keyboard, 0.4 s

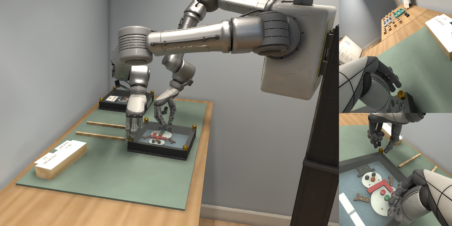R 27 565 1398, 20 97 -17, -96 16 -23, 5, tips 17 40 134, 25 61 135, 7 62 135, -11 43 72. L -110 554 1239, 0 100 0, -2 0 100, 26, tips 15 -30 135, 26 -71 136, 7 -72 136, -11 -43 70. Base. Camera 635, 2 35 94, 100 -6 0

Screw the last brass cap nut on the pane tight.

R> z10 middle 1 0 -1 L> a1 q49 x1 thumb 0 -1 0 ring 0 0 1
